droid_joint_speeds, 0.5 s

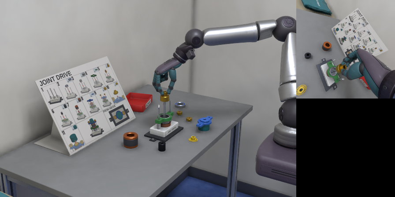R joints 59 43 89 97 -43 47 0, 556 74 182, 0 0 -100, 82 57 0, 12, tips 15 33 124, 24 58 126, 6 61 125, -10 41 57, -21 40 52. Torso joints 601. Base. Camera -253 1469 749, 50 -79 -35, -84 -54 0

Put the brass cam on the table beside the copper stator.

[-0.36, -0.19, -0.12, -0.01, -0.01, -0.06, 0.34, 1.00, 0.000, 0.000, 0.000, 0.000, 0.000, 0.000, 0.000, 0.000, 0.000, -0.001, 0.005, -0.002, -0.001, 0.002, -0.002, 0.000, 0.000, 0.000, 0.000]
